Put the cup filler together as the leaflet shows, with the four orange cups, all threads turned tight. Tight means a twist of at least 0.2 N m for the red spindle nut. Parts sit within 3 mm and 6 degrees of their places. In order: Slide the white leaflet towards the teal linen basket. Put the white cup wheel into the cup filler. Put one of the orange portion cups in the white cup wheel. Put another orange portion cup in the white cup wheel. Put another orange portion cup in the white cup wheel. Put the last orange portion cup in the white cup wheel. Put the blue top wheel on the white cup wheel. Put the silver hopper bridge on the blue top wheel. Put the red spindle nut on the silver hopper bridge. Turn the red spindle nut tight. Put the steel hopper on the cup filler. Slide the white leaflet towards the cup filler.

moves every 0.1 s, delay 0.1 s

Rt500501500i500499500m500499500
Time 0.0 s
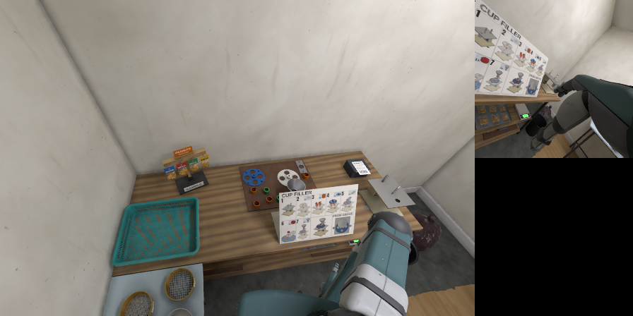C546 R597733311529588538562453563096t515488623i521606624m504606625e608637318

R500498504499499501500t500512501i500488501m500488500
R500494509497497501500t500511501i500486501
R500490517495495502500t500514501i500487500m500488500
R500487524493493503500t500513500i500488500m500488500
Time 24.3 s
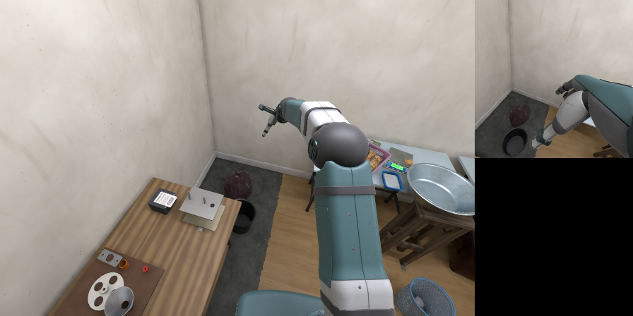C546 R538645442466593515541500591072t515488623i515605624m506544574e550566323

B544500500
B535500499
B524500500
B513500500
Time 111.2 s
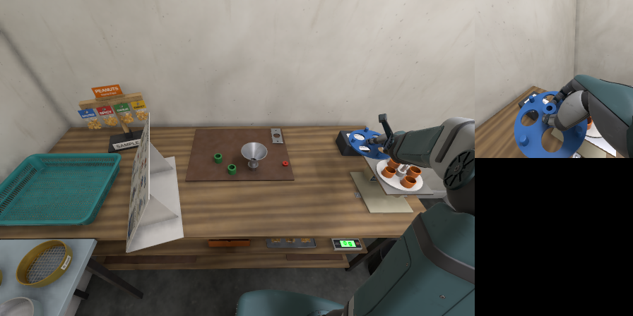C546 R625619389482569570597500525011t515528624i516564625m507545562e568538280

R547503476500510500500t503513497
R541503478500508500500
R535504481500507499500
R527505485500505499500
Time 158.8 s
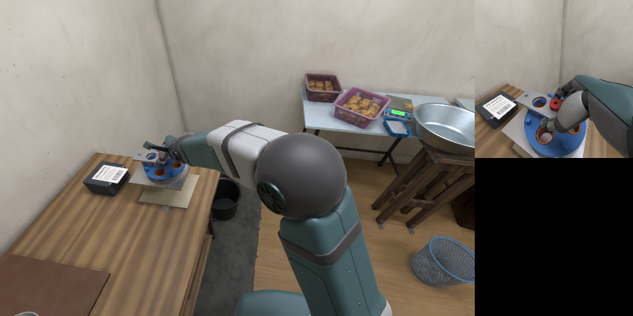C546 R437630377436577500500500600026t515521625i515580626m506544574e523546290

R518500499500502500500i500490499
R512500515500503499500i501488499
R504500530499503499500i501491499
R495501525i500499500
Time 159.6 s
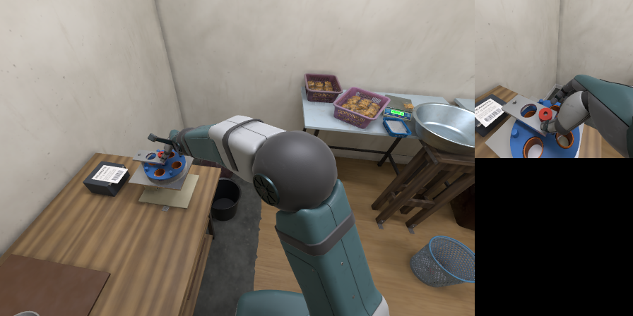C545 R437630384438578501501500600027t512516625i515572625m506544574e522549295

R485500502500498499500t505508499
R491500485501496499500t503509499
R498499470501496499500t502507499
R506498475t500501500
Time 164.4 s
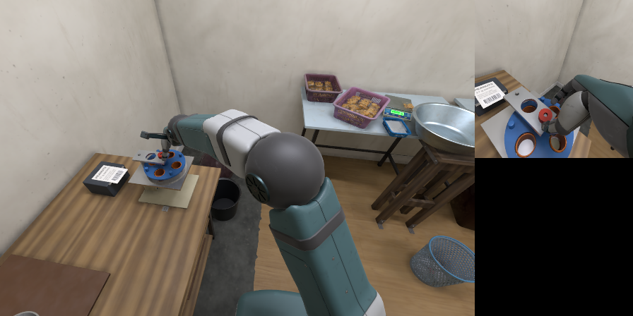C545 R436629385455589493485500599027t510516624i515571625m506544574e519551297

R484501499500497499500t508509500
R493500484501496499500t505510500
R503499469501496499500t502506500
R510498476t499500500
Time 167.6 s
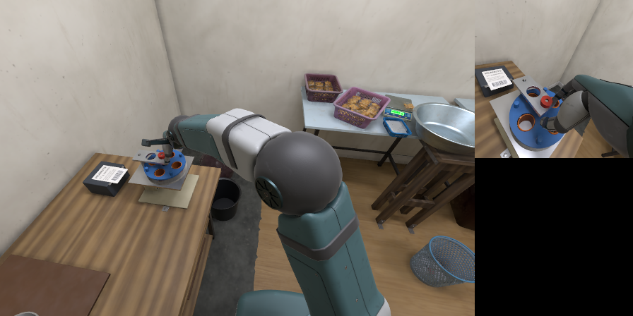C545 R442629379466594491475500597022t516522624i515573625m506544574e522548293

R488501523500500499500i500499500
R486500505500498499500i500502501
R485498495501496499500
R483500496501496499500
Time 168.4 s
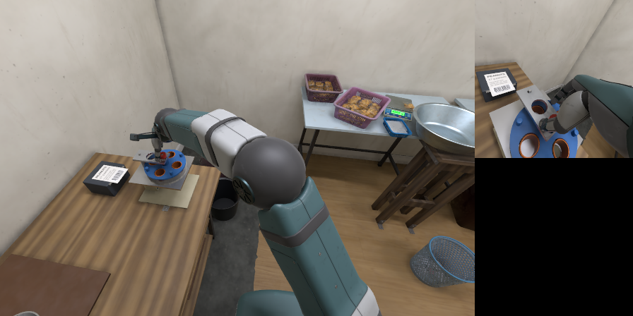C546 R431630383470595490468500595022t517521624i515572626m506544574e515555299

R513498478500498499500t498500500
R514499496500500499500
R514501506500501499500t498497500
R517501506500502499500
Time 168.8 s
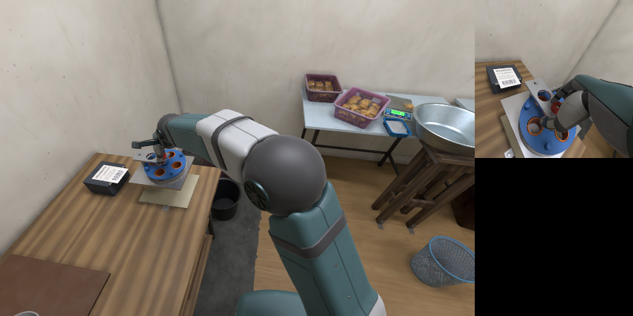C546 R436629376472595490466500594021t516523624i516574626m506544574e519550294

R519500504t499499500
R517501505500501498500i499492499
R505500518500501498500i500490499
R493500531i500493499
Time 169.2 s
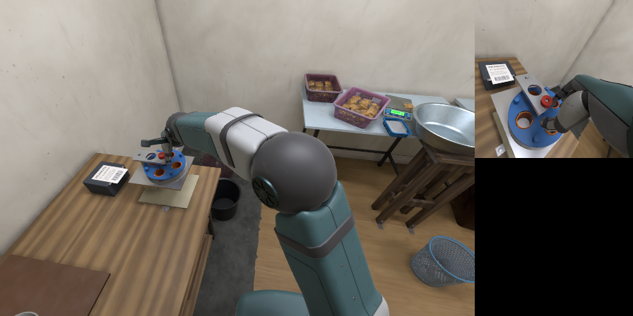C545 R442630379473596491467500594022t515521624i515574626m506544574e521549294

R486501522500499499500i500499500
R486500503501497499500i500502500
R486498493501496499500
R484500494501496499500t506502500
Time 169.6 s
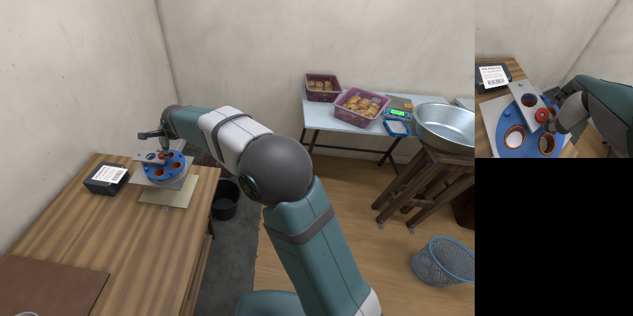C545 R436629385475596491465500594024t510519624i515571625m506544574e517554299

R482500497500497500500t508505500
R484500495501497500500t509509500
R496500482501496499500t506511499
R509500470500496499500t501505499
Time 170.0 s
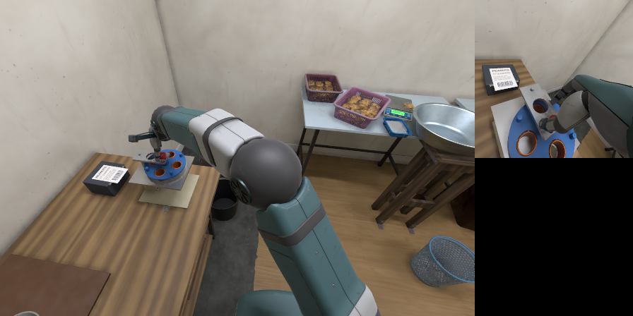C546 R431630382477597490460500592022t517521625i515572625m506544574e515556299

R515498478500499499500t498500500
R515499496t497498500
R514501507500501499500
R516501508500501499500
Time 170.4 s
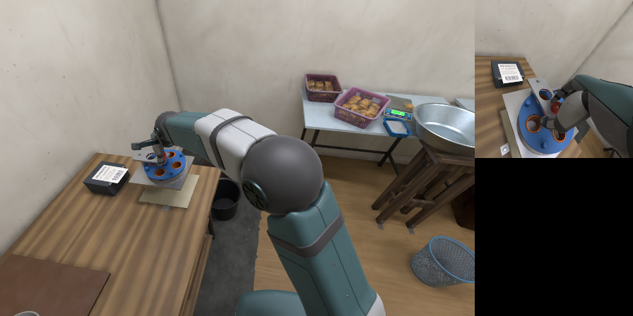C546 R436629376479597491458500591021t516522624i516574625m506544574e519550294

R519500506500501499500
R518500507500501499500i499492499
R504500518500501499500i500491499
R490500530500500499500i500494500
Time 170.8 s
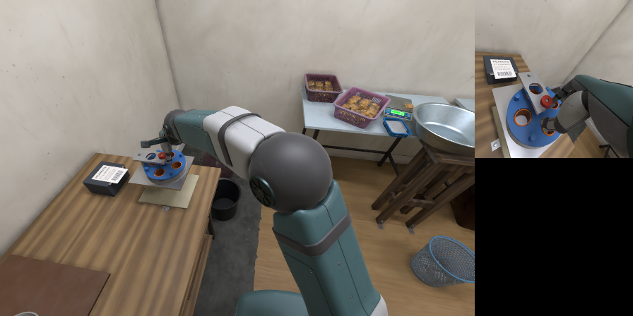C545 R442629380480598492460500592022t515522624i515573625m506544574e520549294

R484502521500499498500i500499500
R486500503500497499500i500501500
R486498492501496500500
R484500492501496500500t506502501
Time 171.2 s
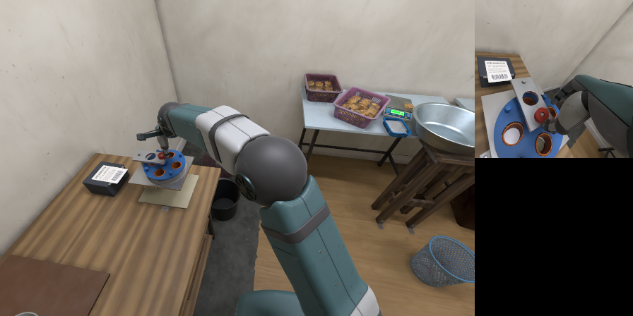C546 R436630385482598491457501591023t509519624i515571625m506544574e516556300

R483500494501496499500t509505501
R485500493501496499500t510509500
R497500482501496499500t506510499
R512499471t501504499
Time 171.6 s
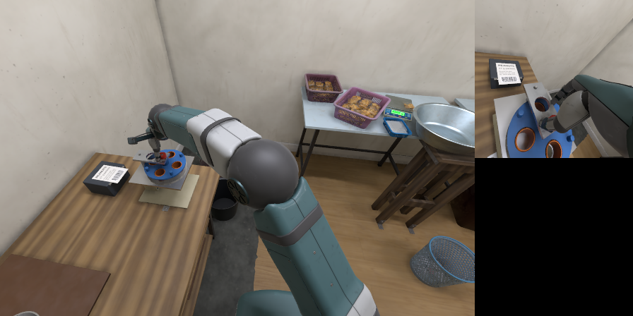C546 R431630382484598491452500588022t517521625i515572625m506544574e514557299

R517498480t498500500
R514499498500500499500t497498500
R512502508500500498500
R516501508500501499500i499500500
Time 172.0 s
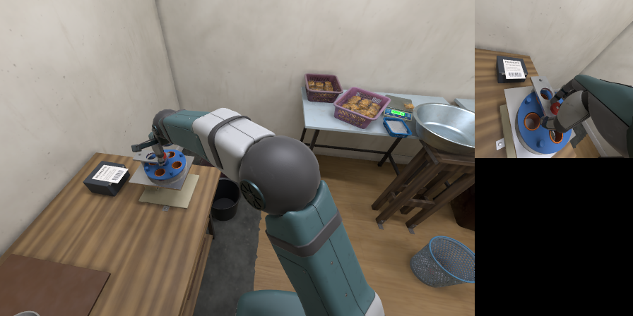C546 R436629376485599492451500587021t516522624i516573625m506544574e518551294

R520500507500502499500
R518501509i499492499
R503501520500501499500i499490499
R487500529500500499500i500493499
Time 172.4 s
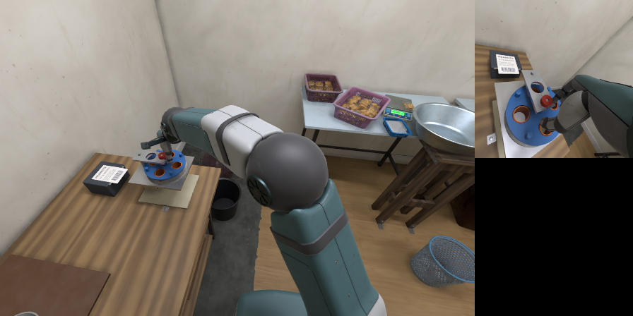C545 R441629382487599493452500588021t516521624i515572625m506544574e519552297

R483501519500499499500i500499500
R486500501500498500500i500501500
R487498491501497500500
R485500492501497500500
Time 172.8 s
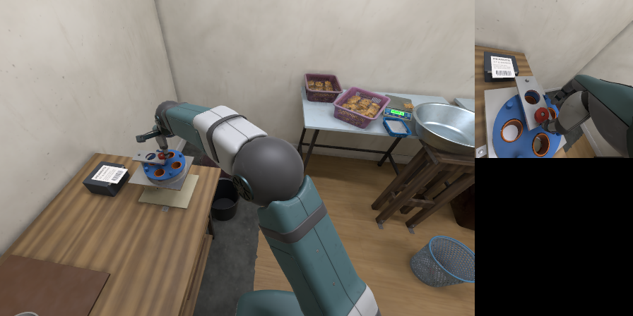C546 R435629385488599493450500587023t509519624i515571625m506544574e515556301

R483500493500498500500t510503501
R484500490500498501500t515506501
R497500481t519510501
R515500475t511511500
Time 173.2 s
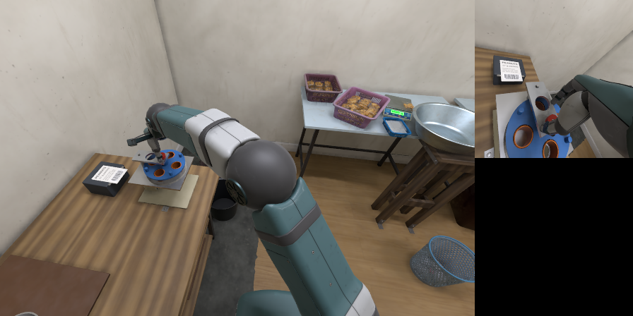C546 R430630381488599493447500585024t514518625i515572625m506544574e513557300

R524498480t500502500
R518499490500501500500t496498500
R512502499i500497500
R513501503499502499500
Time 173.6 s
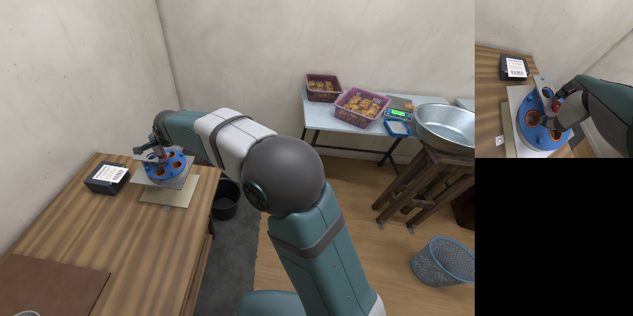C546 R438629375487599494447499585023t517522624i516578626m506544574e519550294

R514501505i499491500
R513502507499503500500i497487499
R513501506i497484498
Ri497482498
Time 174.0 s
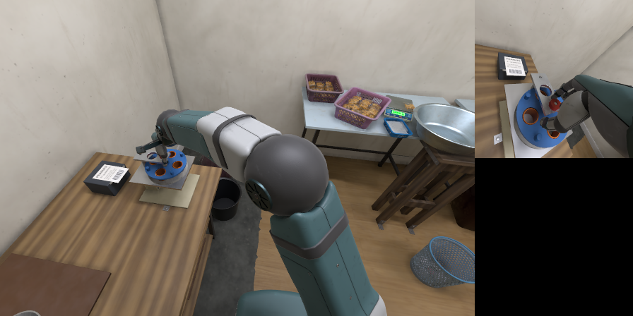C546 R439629376487599494449499586027t516521624i518583627m506544574e520550293

Ri497480497
Ri497478496
Ri497476496
R512501503i497475495
R512500503i497474495
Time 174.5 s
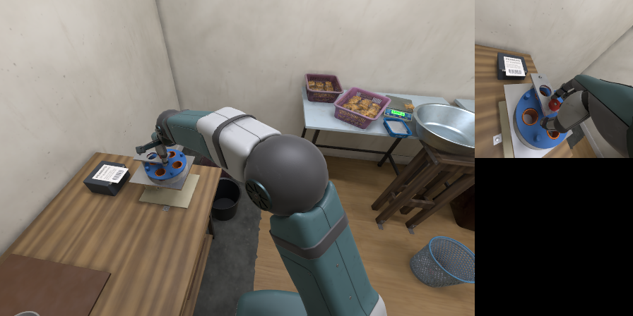C546 R439629376487599494448499586026t516521624i518581626m506544574e520550293

R512500503i498472494
Ri499471494
R514500503499502499500i500470493
Ri500469492
Ri500468492
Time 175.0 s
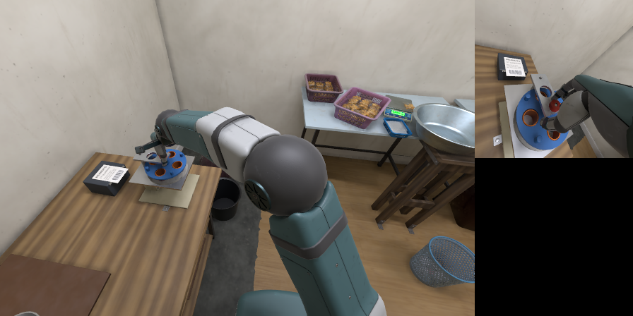C546 R438629375487599494448499585025t516521624i517580626m506544574e520550293

Ri501467491
Ri502467491
Ri502466490
Ri503465490
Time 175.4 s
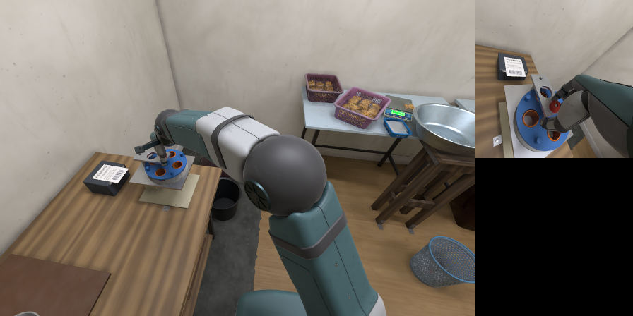C546 R438629375488599494448499585025t516521624i516578626m506544574e520550293

R516500502
Ri504465489
R516500506i504465489
R515500511i505464488
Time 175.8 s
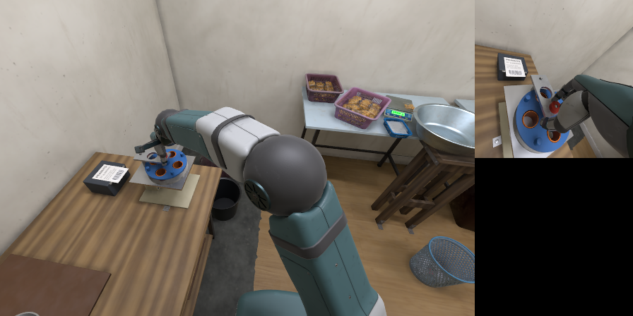C546 R439629376488599494448499585024t516521624i515576626m506544574e521550293

R514499514
R511499514i504470489
R507499510i501475490
R504499505499501500500i501479491
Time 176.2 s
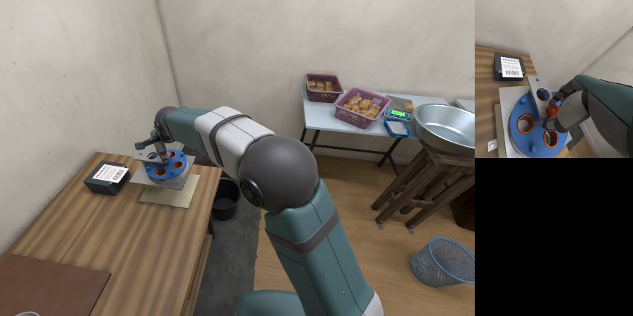C546 R437629379488599494449499586017t516521624i518564624m506544574e519552296

Ri502482493
Ri501485494
Ri500488495
R505498499i500491496
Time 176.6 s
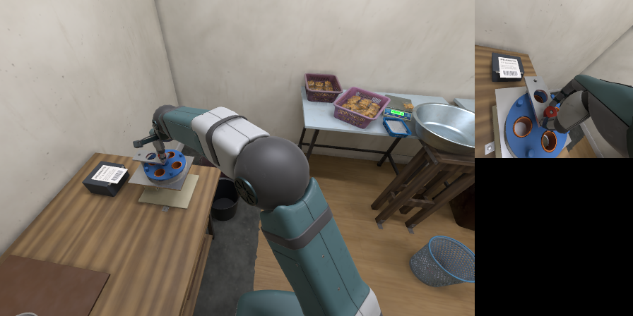C546 R436630381488599493449500586015t515521624i516560623m506544574e517554297

R504498499i499492497
R504498499500500500500t500502500i499497500
R503498499501498499500t500507499i500500501
R503499500502496497500t501511498i501496499m500500497
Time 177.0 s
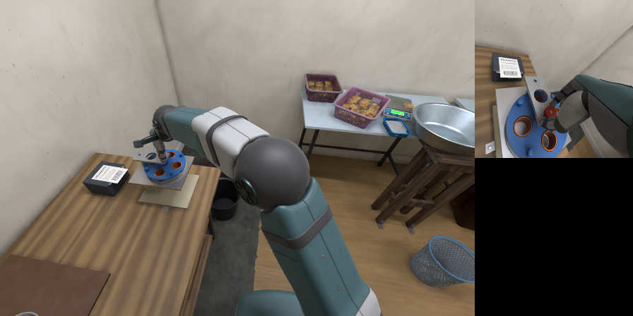C546 R436630381488599493449500586016t515522624i516562624m506544574e516554297

R502500501502495497500t500502500i500505501m500500501
R502500501501496497500i499506501m500500501
Rt499498501i499506501
hold
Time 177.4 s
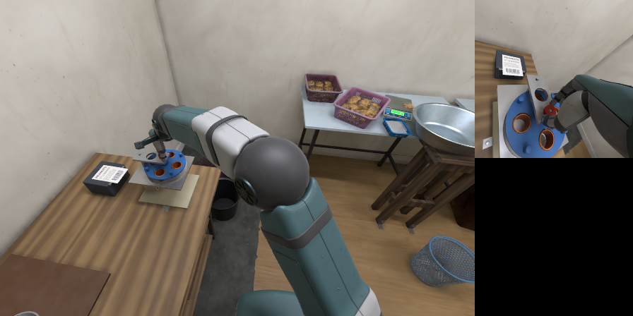C546 R436630381492600495444500583014t516526624i515567625m506544574e516554298

Ri499500500
Rt499506500i500495500
R500500500
Rt500503500i501494500
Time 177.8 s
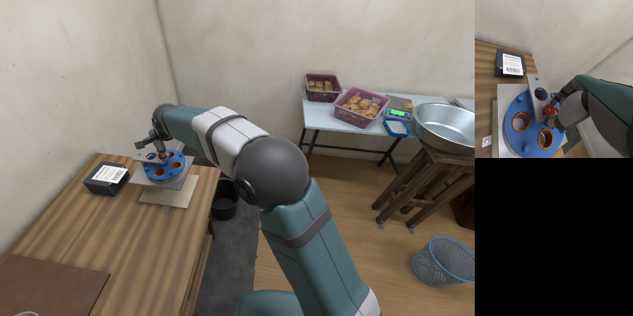C546 R436630381493600495444500583013t515527625i515566626m506544574e516554298

Rt501505499i501496499
Rt501511497i501491497m500500498
Rt502515496i502487496m500500497
Rt501510497i501493498m500500497
R500500500t501508498i501495499m500500497
Ri500494499m500500497
Rm500500497
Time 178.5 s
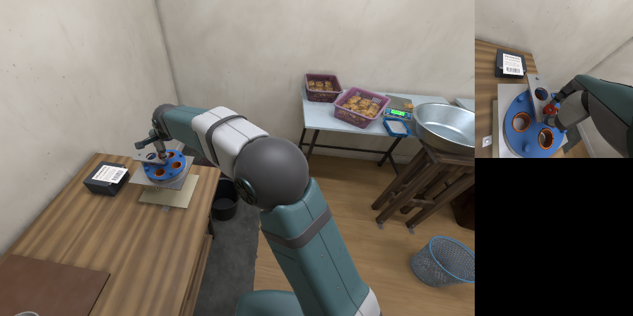C546 R436630381493600495444500583012t515528624i516565625m506544570e516554298

Rm500500497
Ri502492498m500500502
Rt500496500i501504500m500500504
Rt498495500i502505500m500500505
Rt493497500i507503500m500501504
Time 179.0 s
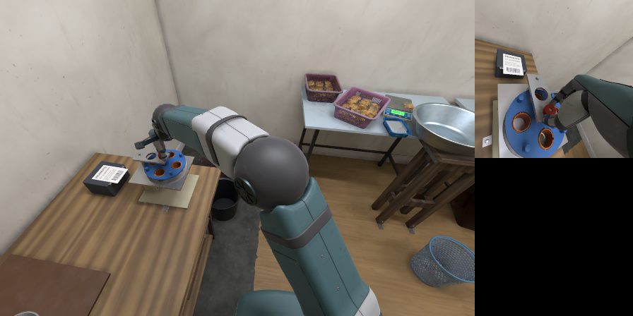C546 R436630381493600495443500583014t515526625i516567625m507544571e516554298

Rt487502500i512498500
Rt485507500i514493500m500501502
Rt490509500i509492500m500500502
Rt499511500i501490499
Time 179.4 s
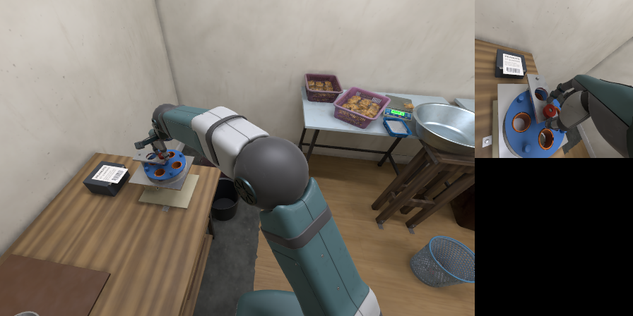C546 R436630381493600495444500583014t502526625i528566626m507545574e516554298

Rt509514499i494486497
Rt513516498i491484495m500500501
Rt515509499i494490496
Rt514509499i494490496
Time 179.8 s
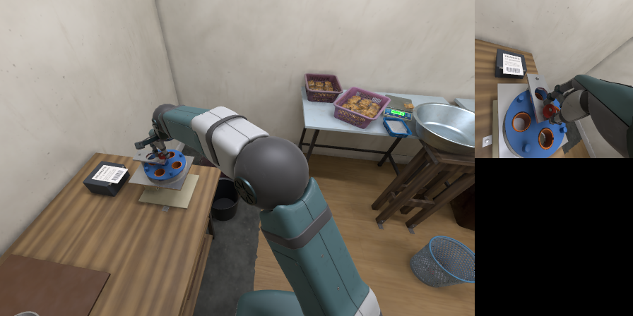C546 R436630381493600495444500583000t500536625i528557625m507545576e516554298

Rt515509498i494490495
Rt515511497i493490495m500500501
Rt516512496
Rt516513496i494489495
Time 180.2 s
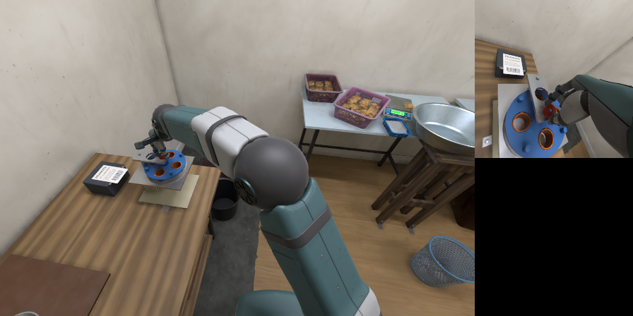C546 R436630381493600495443500582004t503533624i526559625m507545576e516554298

R501499501500500500500t516514496i494488495
Rt517515495
hold
Rt512498501i496505501
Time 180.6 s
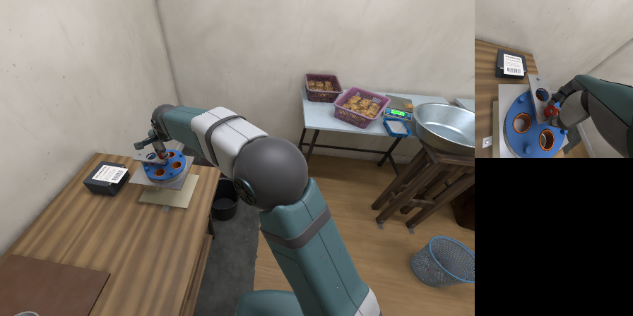C546 R436630381493600495443500582008t504530624i518561625m507545577e516554298

Rt512495501i497508501
Rt510495501i497508500
R502500501t498497500i504504500
R501500500500500500500t489501500i511500500
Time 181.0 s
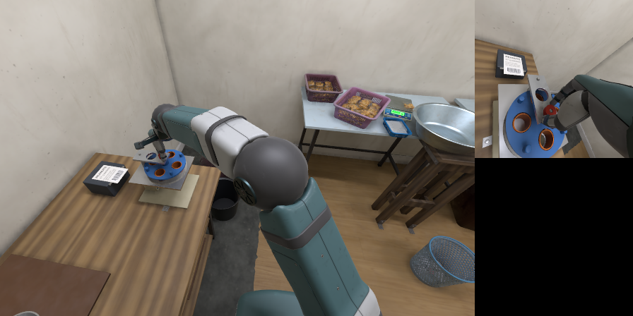C546 R436630381493600495443500582016t516525625i515568626m507545577e516554298

Rt483506500i515494500
Rt485508500i513492500
Rt494510499i505491499
Rt506513499i497488497
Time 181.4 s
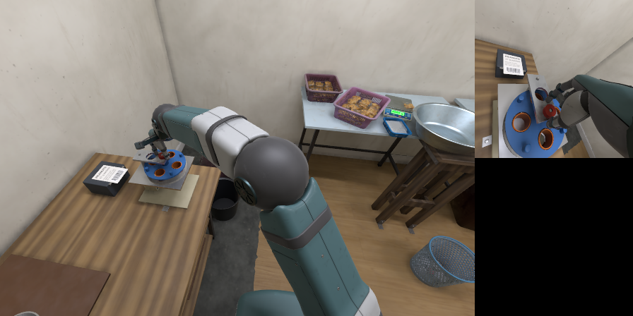C546 R436630381493600495443500582012t500528625i530565626m507545577e516554298

Rt513516498i492484495
Rt515510499i493488496
hold
Rt513510498i493489496
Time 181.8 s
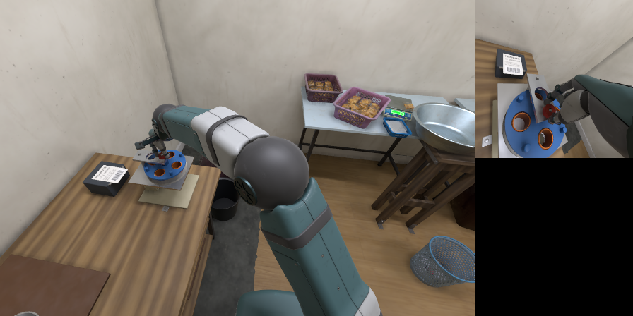C546 R436630381493600495443500582002t502534625i529558625m507545577e516554298

Rt514511497i493489495
R500500500t515511497i493489495
Rt515512496i493489495
Rt516514496
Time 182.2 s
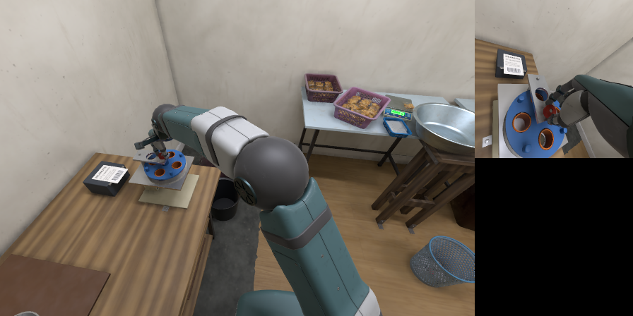C546 R436630381493600495443500582005t504532624i523560625m507545577e516554298

Rt516514495i495487495
Rt516515495i497487495
Rt513497501i496504500
Rt512495501i497506500
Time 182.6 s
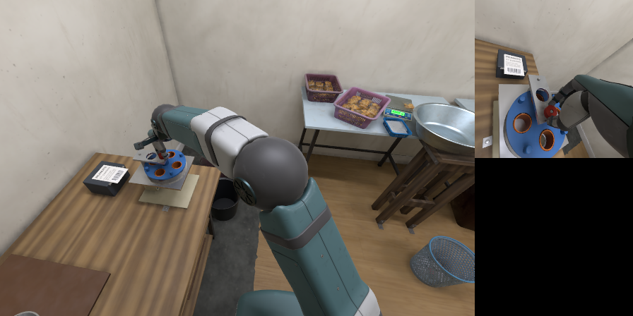C546 R436630381493600495443500582010t506529624i517563625m507545577e516554298

Rt511495501i498507500
Rt500496500i501504500
Rt492499500i508501500
Rt485504500i514497500
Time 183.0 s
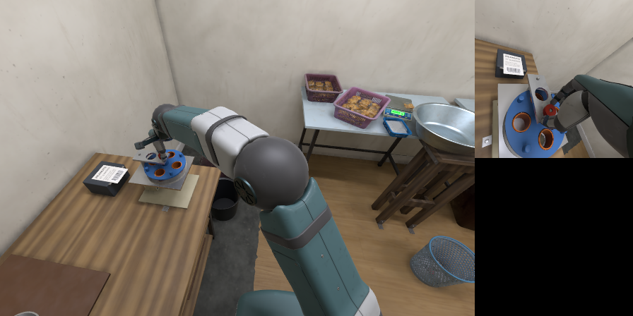C546 R436630381493600495443500582018t515524625i516569625m507545577e516554298

Rt484508500i515493500
Rt490509500i509492500
Rt501511500i500489499
Rt510515498i493485496
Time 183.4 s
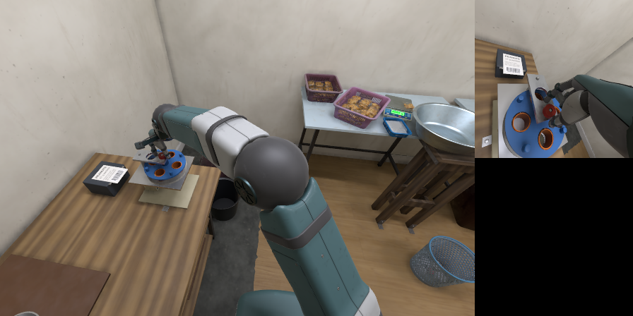C546 R436630381493600495443500582007t498531625i532562626m507545577e516554298

Rt513516498i491484495
Rt514509499i494489496
Ri494490496
Rt514510497i494489495
